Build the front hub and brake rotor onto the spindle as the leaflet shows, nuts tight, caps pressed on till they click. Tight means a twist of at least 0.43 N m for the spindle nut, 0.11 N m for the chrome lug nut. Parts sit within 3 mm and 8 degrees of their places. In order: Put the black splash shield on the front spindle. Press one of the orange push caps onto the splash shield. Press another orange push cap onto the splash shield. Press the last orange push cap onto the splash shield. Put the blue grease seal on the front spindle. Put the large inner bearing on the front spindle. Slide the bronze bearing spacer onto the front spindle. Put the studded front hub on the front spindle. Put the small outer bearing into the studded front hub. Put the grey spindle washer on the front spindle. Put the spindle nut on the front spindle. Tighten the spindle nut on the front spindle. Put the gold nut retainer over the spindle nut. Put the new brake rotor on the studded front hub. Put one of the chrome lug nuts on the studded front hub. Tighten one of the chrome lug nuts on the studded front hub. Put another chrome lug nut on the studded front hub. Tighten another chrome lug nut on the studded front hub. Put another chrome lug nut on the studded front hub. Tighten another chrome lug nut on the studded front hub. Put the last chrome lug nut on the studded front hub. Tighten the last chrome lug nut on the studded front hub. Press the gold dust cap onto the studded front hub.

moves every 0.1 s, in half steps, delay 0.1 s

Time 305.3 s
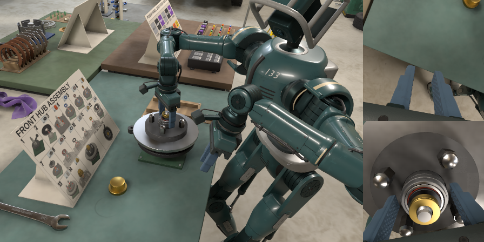C535 R494673500500600500454500589072e495625575 L520644410466594501505500600025e596608364

R500458504 L466526521502502502500
R495446512 L447544532500504502500e445490508
R490446525 L435554541500506502500
R482452551498498506500 L426558546500506504500
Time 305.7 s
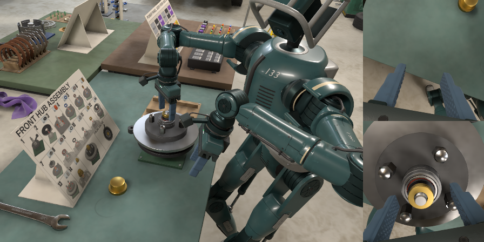C535 R493665502500600500454500589072e495622575 L512651415465594503507500600054e590608365

R474466574495494510500 L424560548500506504500
R467480594493494511500 L422562550500506504500
R464494602493494510500 L422562550502506504500
R464500606493494510500 L420562550502506504500
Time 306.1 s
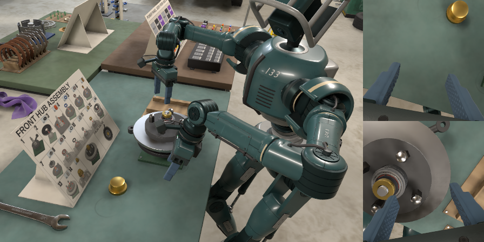C535 R488658519494600496451500587072e502619590 L496663425464593504511500599064e572609370

R464500606495494512500 L422562548502508504500
R464500608495494512500 L422562548500508506500e428526547
R464500606493494510500 L422560548500506506500e432528551
R464502606493494510500 L422560548502506504500e436532555
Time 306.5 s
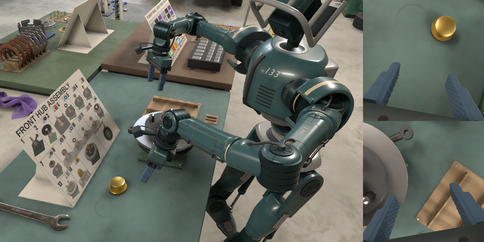C535 R479658544485598490446501584072e524619613 L477678437461592506517500599064e551616382

R464504606493494511500e548500530 L424562548502506504500e439536559
R464508604493494511500e579498540 L424560546502506504500
R466512604491494511500 L428554543500506504500
R468514604493494511500 L445542536500504504500
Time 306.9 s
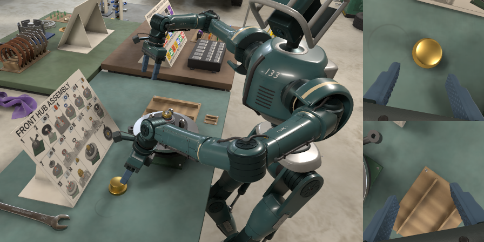C535 R471660567478596484442501582072e541619622 L461691447460591509521500598064e539624395

R468516596495494510500 L462532525
R474514576495496508500 L477516512502502502500
R482510553496498506500
R490504527
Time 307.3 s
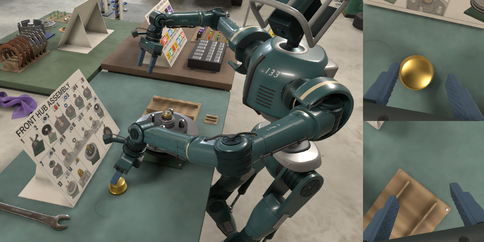C535 R466663582474594480440500580072e548618625 L455695450459591510523500597064e536627401

hold
hold
hold
hold
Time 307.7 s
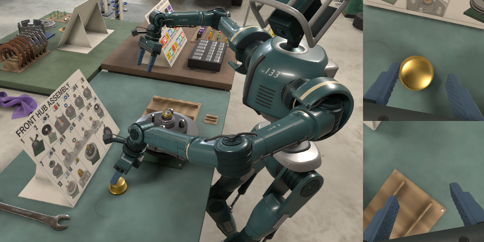C535 R465663585473594479440500580072e549618625 L455695450459591510523499597064e536627401

hold
L498510494
L499520488
L499528490
L498530496
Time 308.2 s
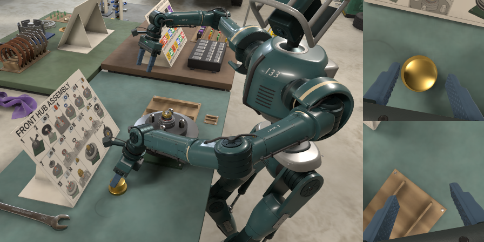C535 R465663585473594479440500580072e549618625 L455698448459591510523499597064e536629401

L500528500
L502524500
L500514500
hold
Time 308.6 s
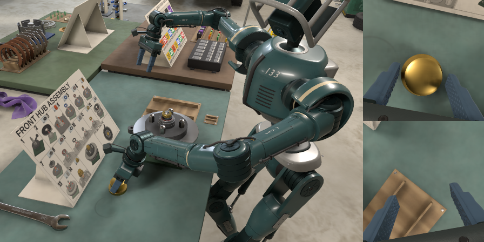C535 R465663585473594479440500580072e549618625 L455703448459591510523500597064e536632401

L500500502
L500500502500500500471
hold
hold
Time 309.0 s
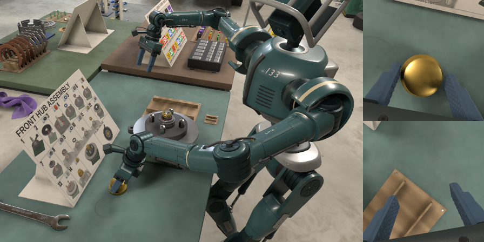C535 R465663585473594479440500580072e549618625 L455703448459591510523500597053e536632402

hold
hold
hold
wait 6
L500478502
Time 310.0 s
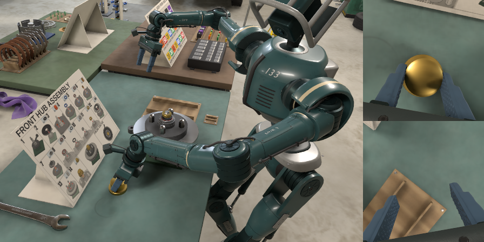C535 R465663585473594479440500580072e549618625 L455703448459591510523500597047e536632402

L502454504
L507434511500504500500
L515426519500510500500
L521412534500520500500
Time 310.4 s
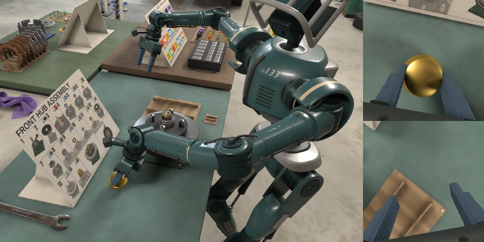C535 R465663585473594479440500580072e549618625 L456693450459591511525500597047e537626399

L532402547500526500500
L540402557500528500500
L543408562500530500500
L551416572500532500500
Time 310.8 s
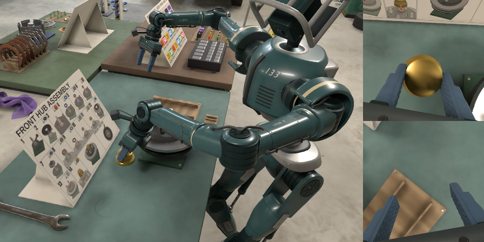C535 R465663585473594479440500580072e549618625 L464673461461590518543500590047e537616398

L556430579500530498500
L561442587500530498500e490464523
L565454591500530500500e488466529
L569460594500530500500
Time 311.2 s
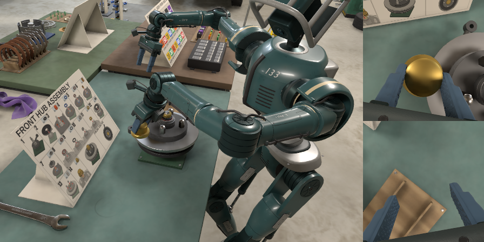C535 R465663585473594479440500580072e549618625 L476659478467591526562500578047e536608402

L567464591502528500500
L563470587502526500500
L556478577500524500500
L538500549500516500500
